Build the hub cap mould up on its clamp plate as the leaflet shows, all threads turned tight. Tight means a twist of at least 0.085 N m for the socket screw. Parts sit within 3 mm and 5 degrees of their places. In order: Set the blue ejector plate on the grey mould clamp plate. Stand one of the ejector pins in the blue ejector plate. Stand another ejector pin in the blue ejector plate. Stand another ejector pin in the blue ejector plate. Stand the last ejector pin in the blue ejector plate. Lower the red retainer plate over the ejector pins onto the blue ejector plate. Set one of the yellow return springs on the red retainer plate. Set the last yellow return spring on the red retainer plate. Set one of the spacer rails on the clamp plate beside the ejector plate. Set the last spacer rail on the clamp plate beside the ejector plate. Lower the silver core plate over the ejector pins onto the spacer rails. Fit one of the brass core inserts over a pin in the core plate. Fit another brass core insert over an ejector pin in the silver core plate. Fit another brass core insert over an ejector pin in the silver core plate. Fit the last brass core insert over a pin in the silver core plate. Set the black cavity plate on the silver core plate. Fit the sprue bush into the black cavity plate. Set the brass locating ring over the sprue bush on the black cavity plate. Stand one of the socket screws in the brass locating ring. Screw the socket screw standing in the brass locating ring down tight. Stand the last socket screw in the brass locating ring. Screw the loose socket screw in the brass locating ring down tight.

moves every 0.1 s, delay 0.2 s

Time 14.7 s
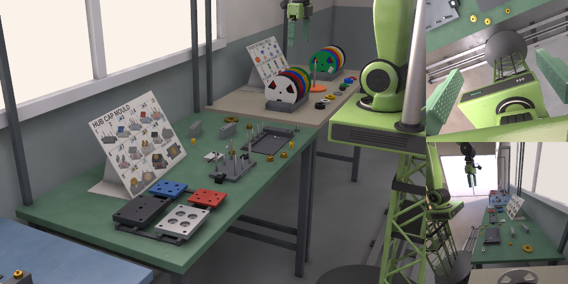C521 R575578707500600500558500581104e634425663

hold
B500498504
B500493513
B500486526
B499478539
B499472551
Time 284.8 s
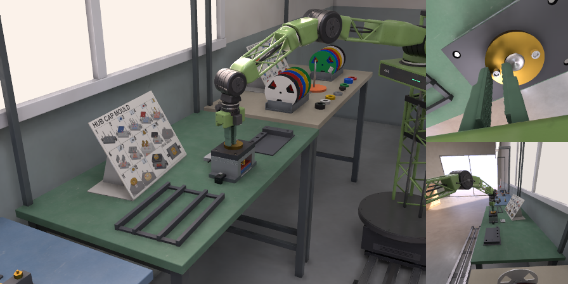C521 R509666665500600500563500578015e600564726

R500500500500459500500
R500499500500459500500
R500499500500459500500
R500501500500459500500
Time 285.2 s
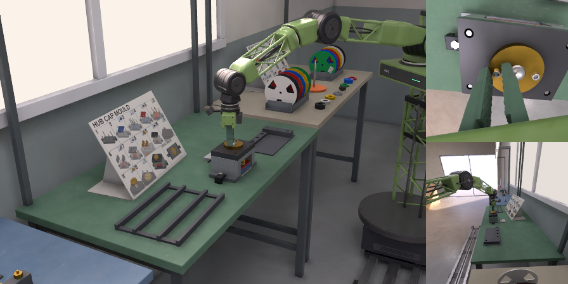C521 R509666665500600500506500600015e599565726

R500500500500459500500
R500500500500459500500
R500501500500459500500
R500500500500459500500
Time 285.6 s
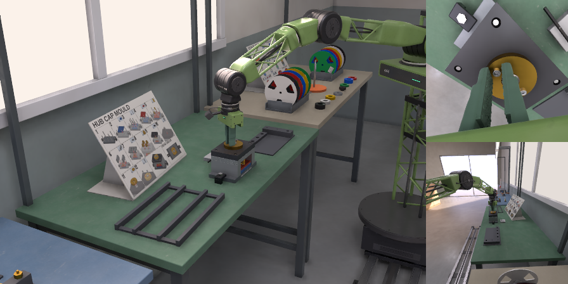C521 R509666665500600500447500585015e599565726

R500499500500459500500
R500500500500459500500
R500500500500459500500
R500500500500459500500
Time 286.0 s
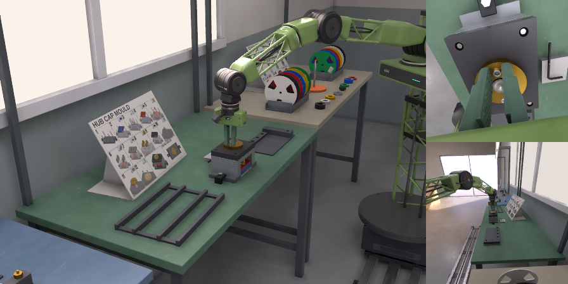C521 R509666665500600500408500539015e600565726

R500500500500459500500
R500500500500459500500
R500500500500458499500
R500500500500458499500
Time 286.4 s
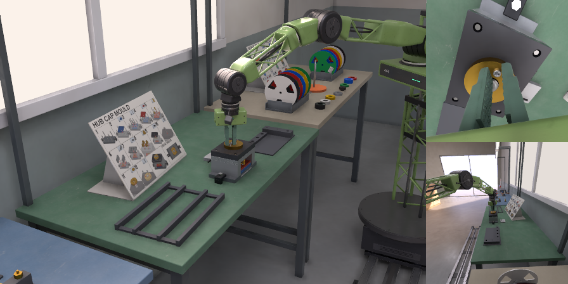C521 R509666665500600500402500478015e600564726

R500501500500459500500
R500500500500459500500
R500500500500459500500
R500500500499464500485
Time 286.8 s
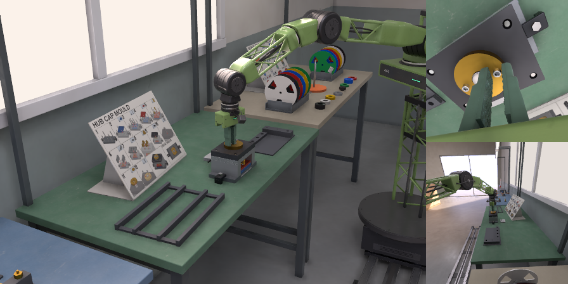C521 R509666665500600500434501425015e599565726

R500499500499480500500
R500499500500494500500
R500501500
hold
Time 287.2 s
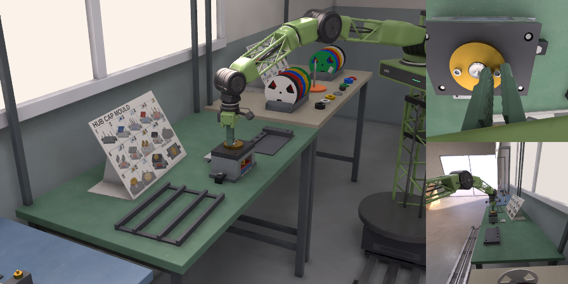C521 R509666665500600500477500403009e599564726

hold
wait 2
R500501500500517500500
R500501500500535500500
R500501500500541500500
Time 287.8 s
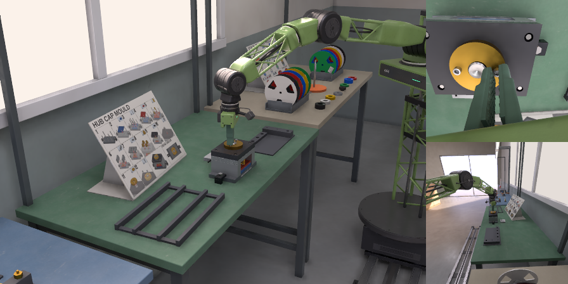C521 R509666665500600500477500403008e599565726

R500501500500541500500
R500501500501541500500
R500501500501541500500
R500501500500541500500
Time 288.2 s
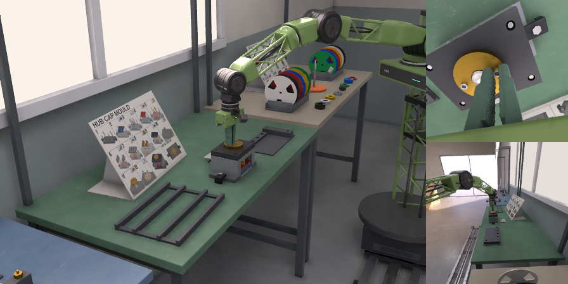C521 R509666665500600500429500430008e599564726

R500501500500541500500
R500501500500541500500
R500501500500541500500
R500501500500541500500
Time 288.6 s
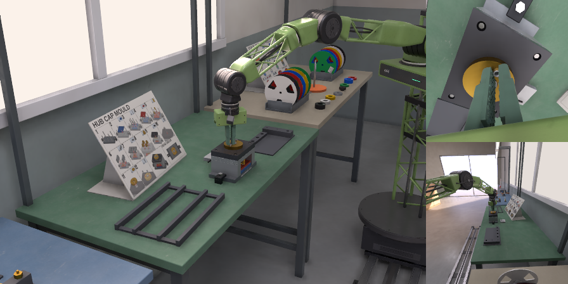C521 R509666665500600500401500484008e599565726

R500501500500541500500
R500501500500541500500
R500501500500541500500
R500501500500541500500
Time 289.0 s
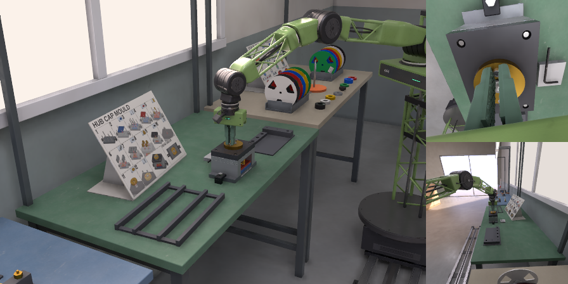C521 R509666665500600500410500545008e599565726

R500501500500541500500
R501500500500541500500
R501500500500541500500
R501500500500541500500
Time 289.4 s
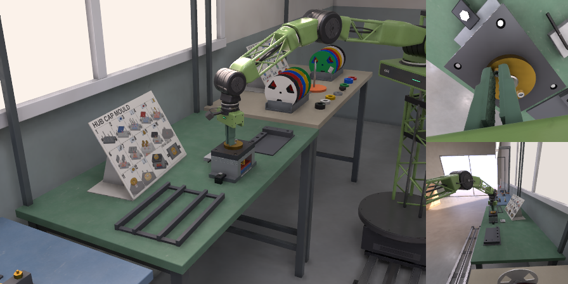C521 R509666665500600500453500588008e599565726

R500500500500541500500
R501500500500541500500
R501500500500541500500
R501500500500541499500
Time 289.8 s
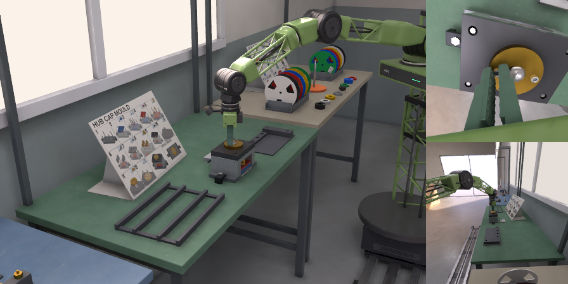C521 R509666665500600500513500599008e600564726

R501500500500542499500
R500500500500542500500
R500500500500541500500
R500500500500541500500
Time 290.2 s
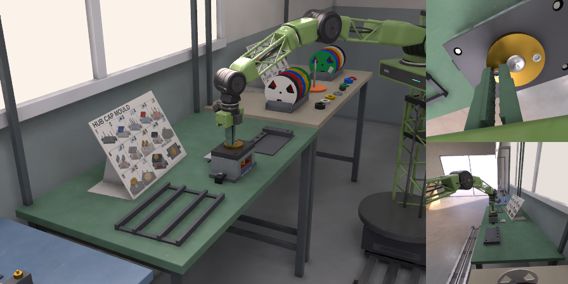C521 R509666665500600500569500573008e599564726

R500500500500541500500
R500500500500541500500
R500500500500541500500
R500500500500541500500
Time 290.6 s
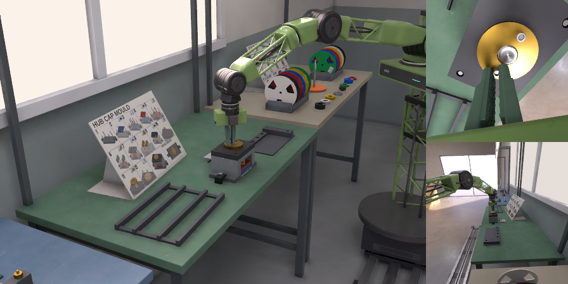C521 R509666665500600500598500519008e599564726

R500500500500541500500
R500500500500541500500
R500500500500536500510
R500500500500521500507
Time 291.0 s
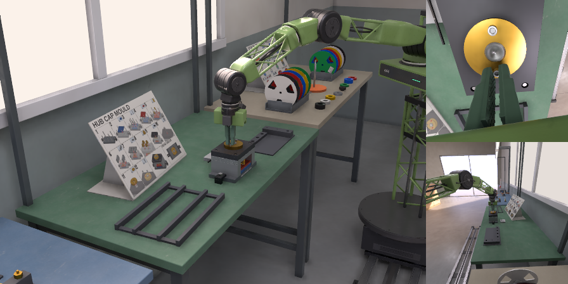C521 R509666665500600500591500459008e600564726

hold
hold
hold
hold
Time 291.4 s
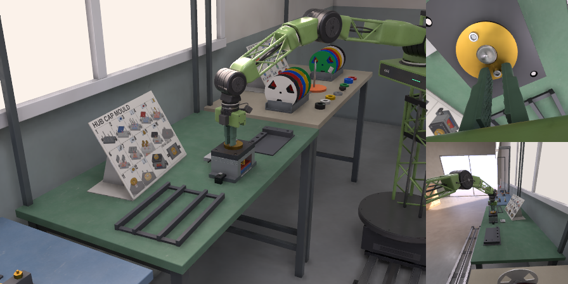C521 R509666665500600500572500431015e600564726

R500500500500483500500
R500501500500465500500
R500501500500459500500
R500500500500459500500
R500499500500459500500
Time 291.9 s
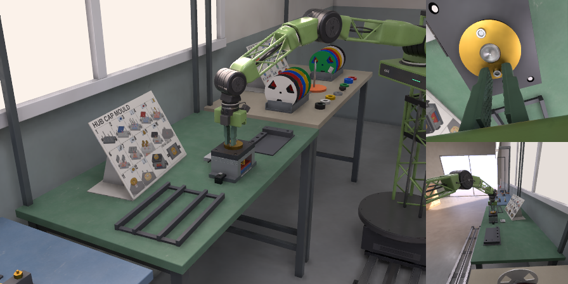C521 R509666665500600500587500451015e600564726

R500500500500459500500
R500501500500459500500
R500500500500459500500
R500500500500459500500
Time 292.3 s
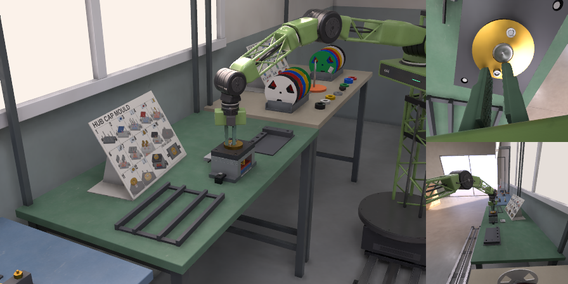C521 R509666665500600500599500511015e599564726

R500500500500459500500
R500500500500459500500
R500500500500459500500
R500500500500459500500
